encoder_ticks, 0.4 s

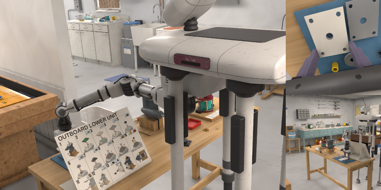R joints 11 91 -107 71 -83 74 57, 809 248 61, 1 0 -100, 5 -100 0, 63. Torso joints 661. Base. Camera -610 892 858, 73 -60 -33, -65 -75 -7
2169,3087,826,2858,1102,2888,2692,63,661,0,0,2048

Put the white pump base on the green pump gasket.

2354,3177,869,3033,1143,2923,2669,60,661,0,0,2048
